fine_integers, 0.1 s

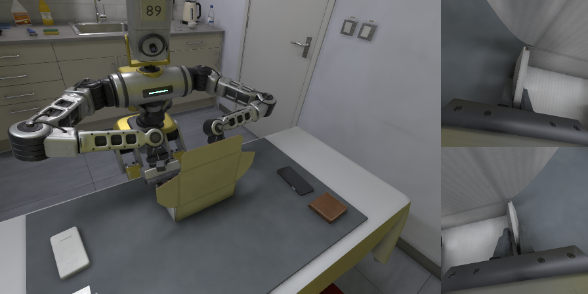R 439 -109 809, 51 1 -86, 1 -100 -1, 18. L 437 112 782, 48 0 -88, 1 -100 0, 9. Base. Camera 932 -298 1412, -64 48 -59, 55 83 8
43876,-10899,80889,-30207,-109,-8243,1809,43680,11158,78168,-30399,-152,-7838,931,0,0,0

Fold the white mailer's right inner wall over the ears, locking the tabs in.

43929,-11332,80393,-30322,-142,-8198,932,43837,11210,78089,-30292,-136,-8106,749,-11,-8,-1
